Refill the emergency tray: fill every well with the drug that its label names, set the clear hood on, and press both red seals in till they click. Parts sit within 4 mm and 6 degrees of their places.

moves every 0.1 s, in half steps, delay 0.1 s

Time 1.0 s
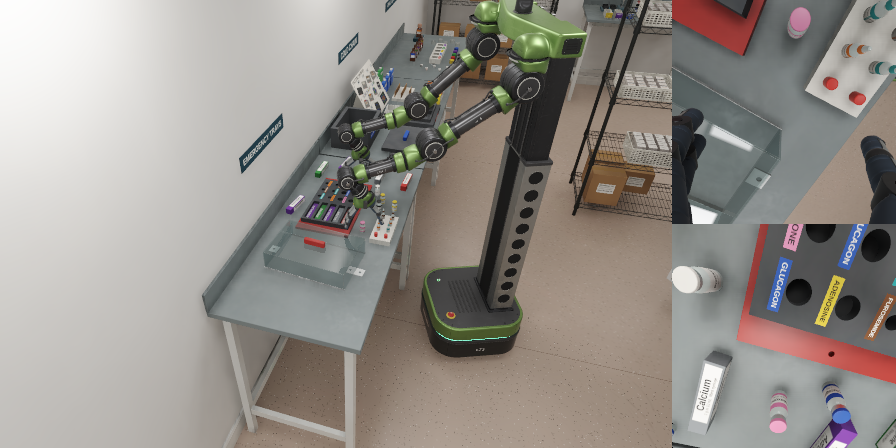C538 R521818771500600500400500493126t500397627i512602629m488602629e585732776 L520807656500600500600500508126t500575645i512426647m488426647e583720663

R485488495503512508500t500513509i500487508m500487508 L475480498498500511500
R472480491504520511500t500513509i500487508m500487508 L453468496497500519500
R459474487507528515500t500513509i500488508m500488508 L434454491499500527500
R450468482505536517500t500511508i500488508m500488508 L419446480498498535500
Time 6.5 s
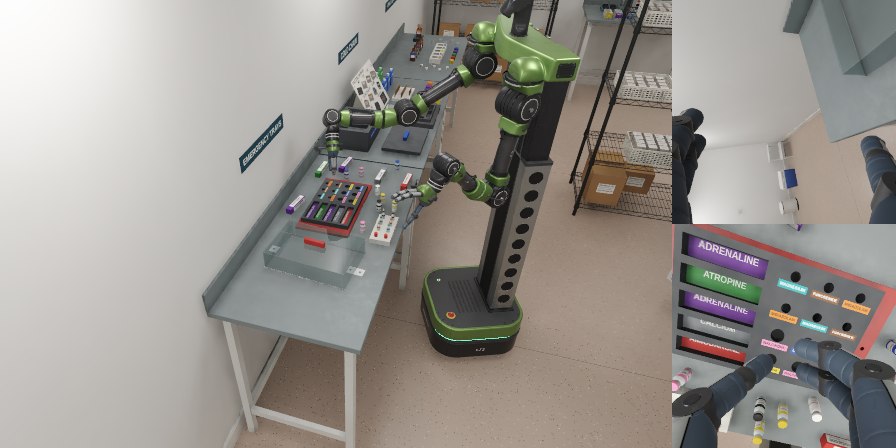C538 R488791738500600500492500600018t500482645i512517647m488517647e573736769 L551759610417533454530595513126t500575645i512426647m488426647e651778666

hold
R507490493500504500500t500496500i500503500m500503500
R513480481500506500500t500494500i500506500m500506500
R527478459500514500500i500505500m500505500
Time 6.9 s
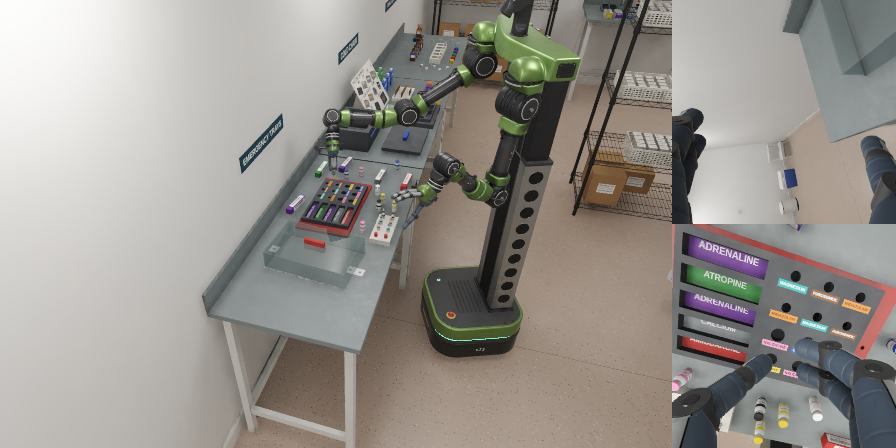C538 R489790737500600500494500600023t500479645i512519647m488519647e574737768 L551760610417533454530594513126t500575645i512426647m488426647e651778666

R539480434500524500500
R553490410500532500500
R559496396500538500500
R564508391500538500500
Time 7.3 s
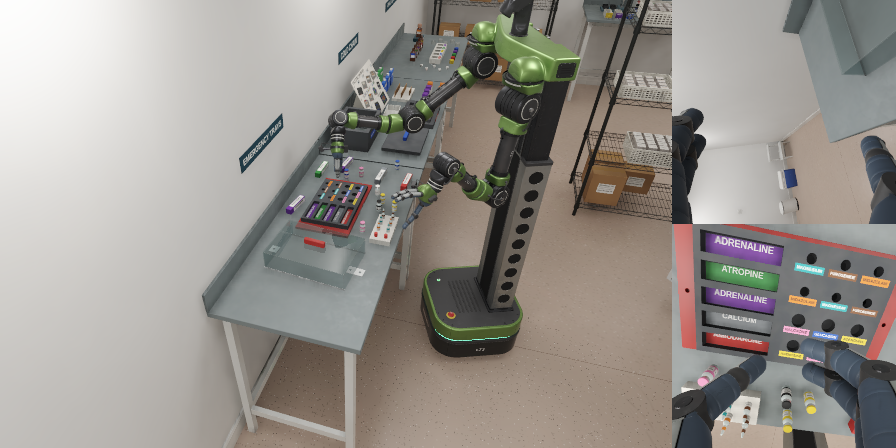C538 R496788723500600500510500599029t500476645i512522647m488522647e581745763 L551760610418533454530594513126t500575645i512426647m488426647e651778666

R564514389500540500500
R564524389500540500500 L502498502
R562532392500540500500
R561542396500538500500
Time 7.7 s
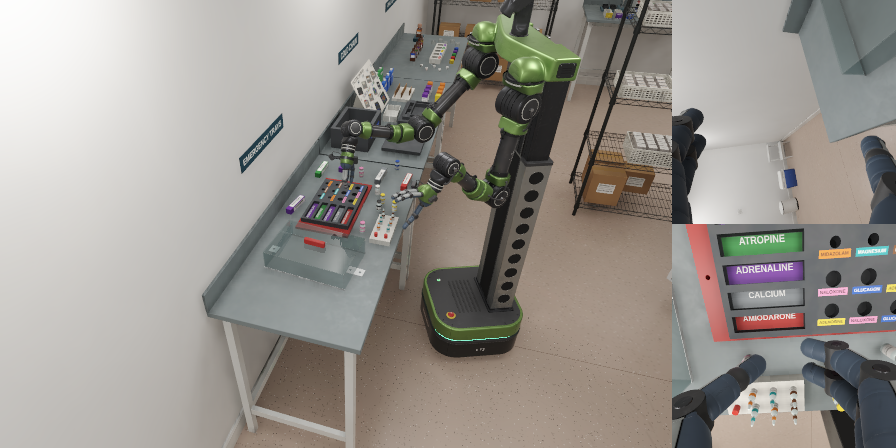C538 R506792704500600501533499594029t500476645i512522647m488522647e590752755 L551760610418533454530594513126t500575645i512426647m488426647e651778666

R560552400500536502500
R555568407500532502500
R548580416500530502500
R540588436498524500500
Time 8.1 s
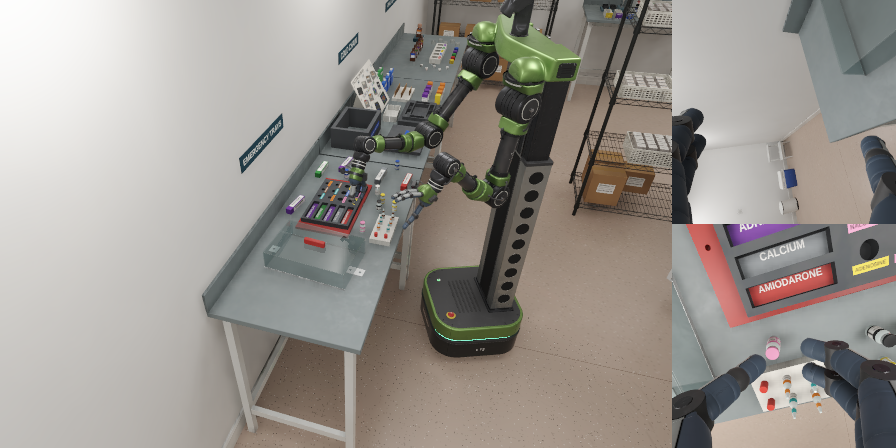C538 R515802688500600501552499586029t500476645i512522647m488522647e598755748 L551760610417533454530594514126t500575645i512426647m488426647e651778666

R529590454498518500500
R518578475
R510562488
R506536497
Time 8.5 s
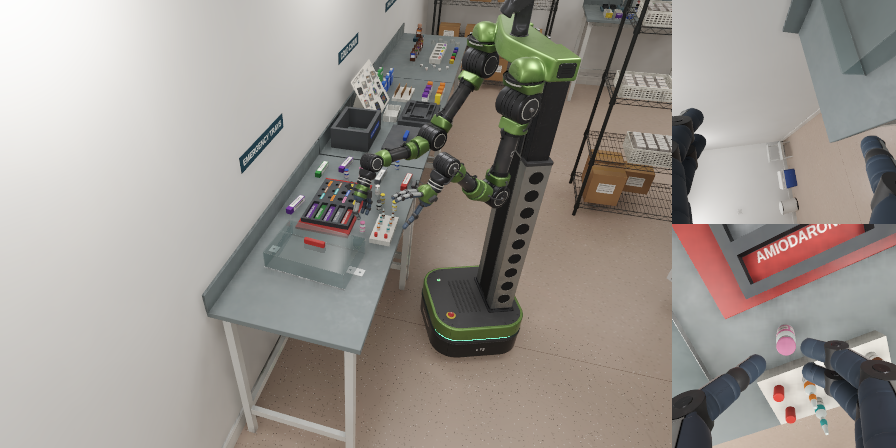C538 R519817681500600501558499581029t500476645i512522647m488522647e600755745 L551760610417533454530594514126t500575645i512426647m488426647e651778666

hold
hold
hold
hold
hold
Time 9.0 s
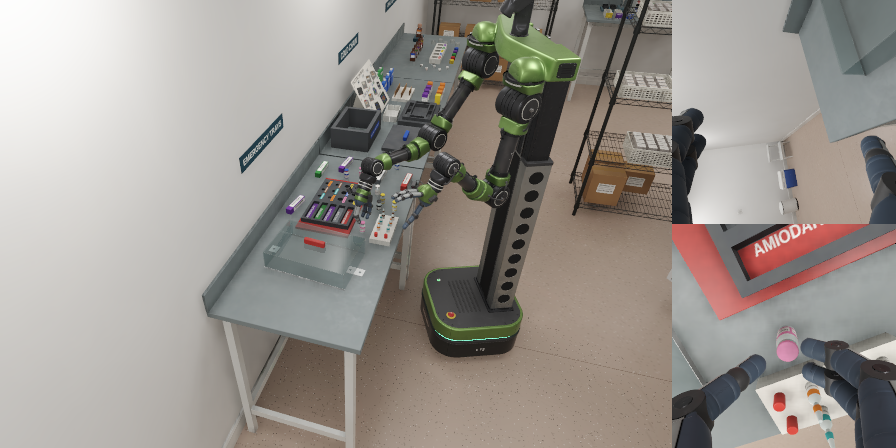C538 R519819681500600500558500581029t500476645i512522647m488522647e600755745 L551760610417533454530594514126t500575645i512426647m488426647e651778666

hold
R500498502
hold
R500498502
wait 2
R503508504500502500500
R505522505
R505538505
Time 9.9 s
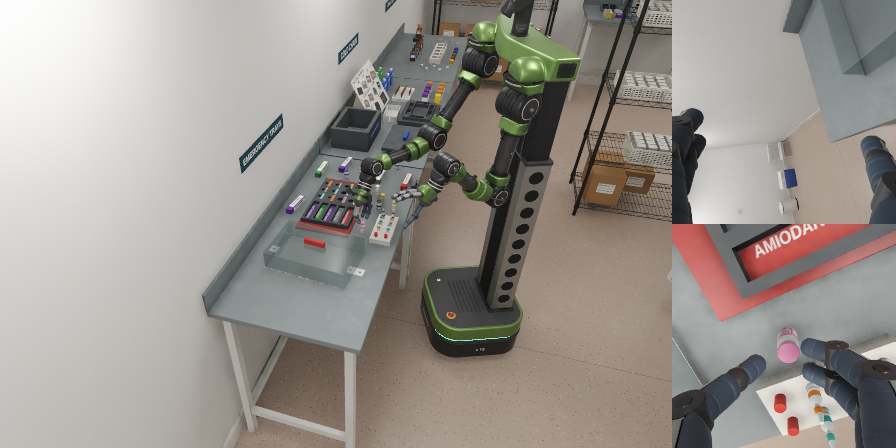C538 R519820681500600500559500581029t500476645i512522647m488522647e600755745 L551760610417533454530594514126t500575645i512426647m488426647e651778666

R505548503
R502546502
R502538502
R503524504
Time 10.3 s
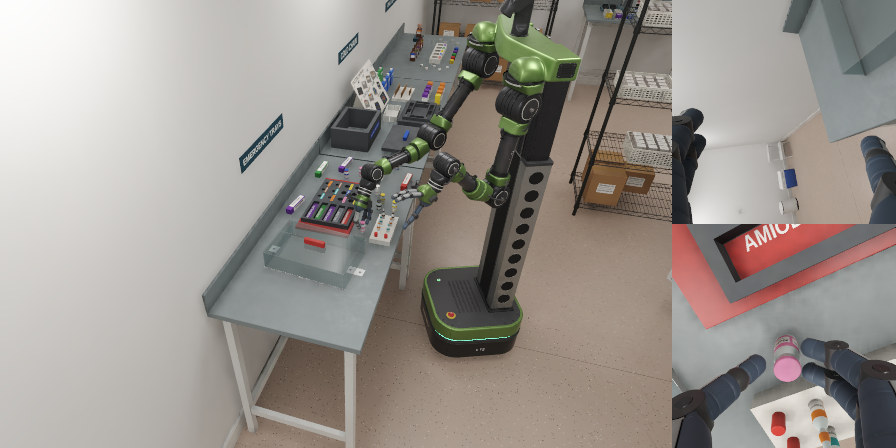C538 R519828681500600501559499581029t500476645i512522647m488522647e599754744 L551760610417533454530594514126t500575645i512426647m488426647e651778666

hold
hold
hold
R502498502t500504500i500496500m500496500
Rt500505500i500495500m500495500
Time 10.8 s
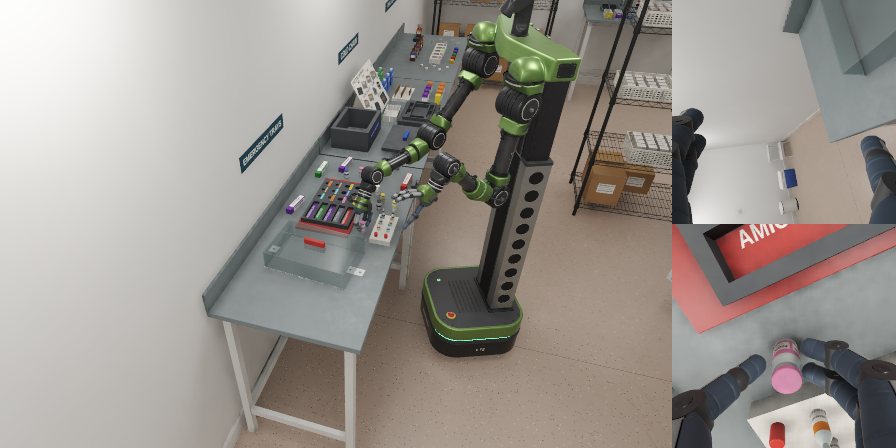C538 R519830682500600500559500581028t500477645i512522647m488522647e599754744 L551760610417533454530594513126t500575645i512426647m488426647e651778666

Rt500505500i500495500m500495500
Rt500505500i500495500m500495500
R502498502t500505500i500495500m500495500
Rt500501500i500495500m500498500
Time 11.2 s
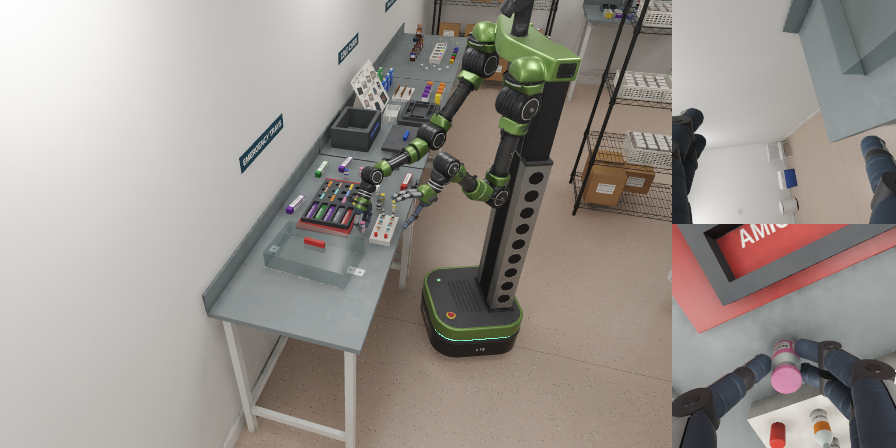C538 R519830681500600500559500581018t500482646i512516647m488517647e599754744 L551760610417533454530594514126t500575645i512426647m488426647e651778666

Rt500501499i500499499
Rt500505498i500497498m500496498
Rt500509497i500495498m500494498
Rt500510497i500494498m500493498
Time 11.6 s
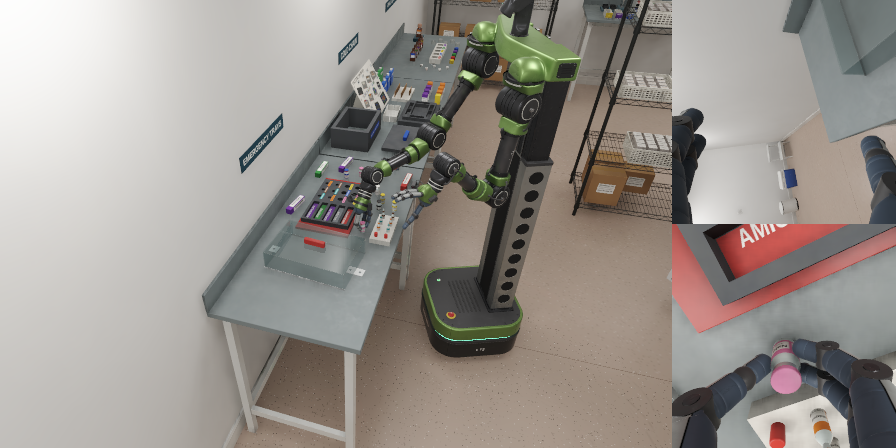C538 R519830681500600500559500581016t500483645i512515646m488516647e599754744 L551760610417533454530594514126t500575645i512426647m488426647e651778666

R502494502m500493498
R502482502t500508497
R501464504i500493498m500492497
R496436515
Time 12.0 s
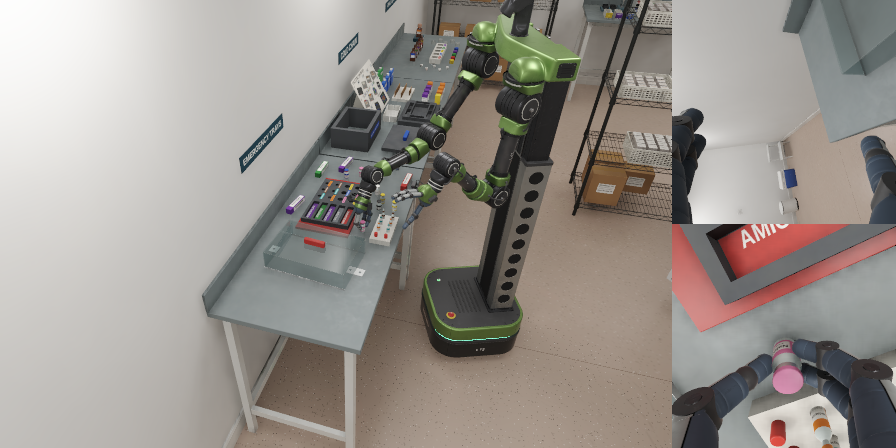C538 R519827681500600500559500581015t500484645i512515646m488516647e599754744 L551760610417533454530594514126t500575645i512426647m488426647e651778666

R489418530500502500500
R476414559500506500500
R464424585500508500500
R454444609500510500500
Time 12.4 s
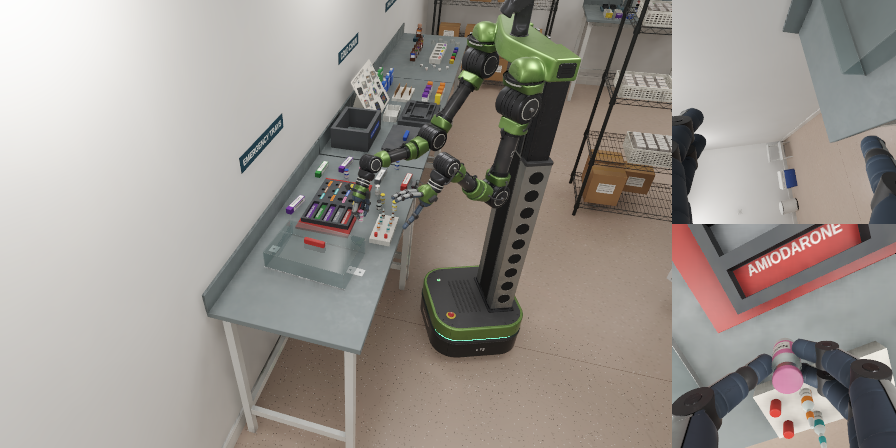C538 R516814689500600500561500579015t500483645i512515646m488516647e600757749 L551760610417533454530595514126t500575645i512426647m488426647e651778666

R448460619500510500500
R444476623500512500500
R445488625500512500500
R447502627500512500500
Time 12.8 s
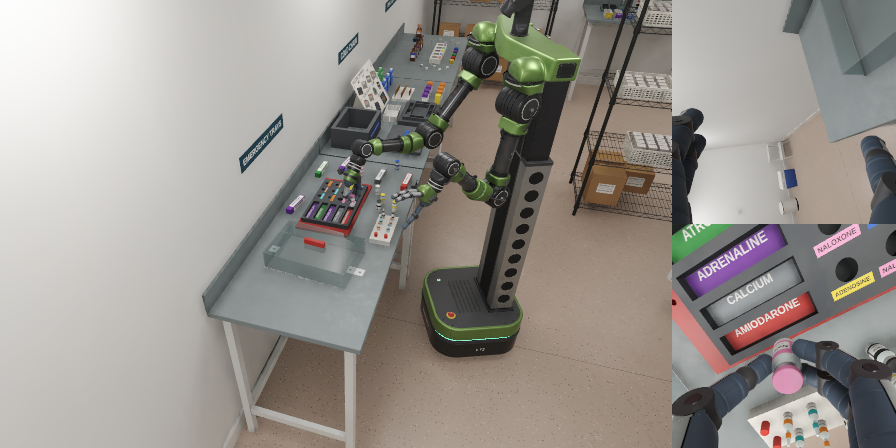C538 R506809709500600500566500575015t500483645i512515646m488516647e597758757 L551760610417533454530594513126t500575645i512426647m488426647e651778666

R448516623500512500500
R453532614502510500500
R456542597502508500500
R470546570500506500500
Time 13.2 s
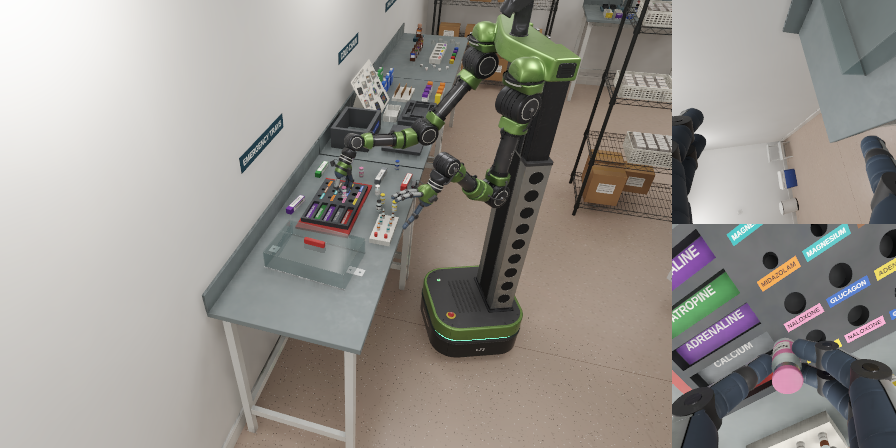C538 R498814729500600500570500571015t500483645i512515646m488516647e593757765 L551760610417533454530594513126t500575645i512426647m488426647e651778666

R483544542
R495530519500502502500
hold
hold
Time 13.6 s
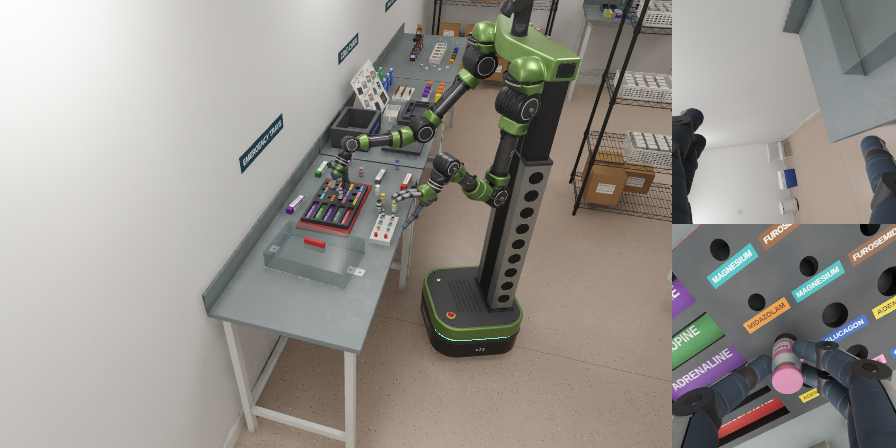C538 R495820734500600500572500570015t500483645i512515646m488516647e592756767 L551760610417533454530594513126t500575645i512426647m488426647e651778666

hold
hold
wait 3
R504500499
hold
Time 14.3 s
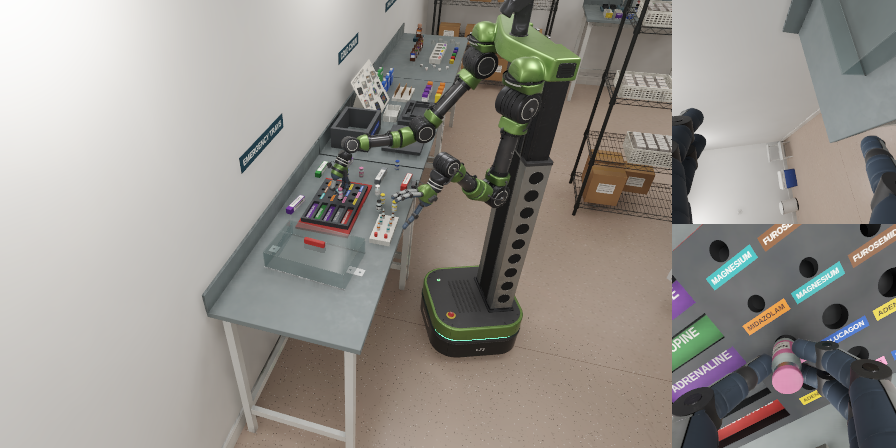C538 R495820734500600500572500570015t500483645i512515646m488516647e592757767 L551760610417533454530594513126t500575645i512426647m488426647e651778666

hold
R502498502
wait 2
R502498502500500498500
R502502502501500496500
R500506502503500495500
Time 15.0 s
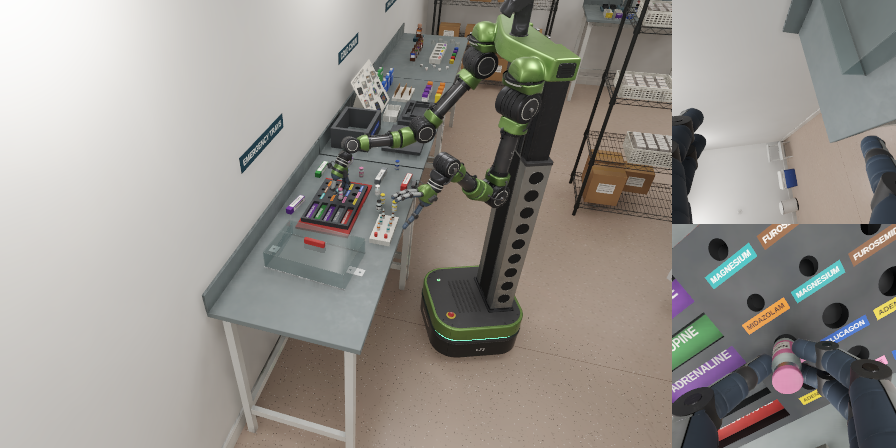C538 R495820734500600500572499570015t500483645i512515646m488516647e591756766 L551760610417533454530594513126t500575645i512426647m488426647e651778666

R500508502
R500508500
R502510502
R504510501
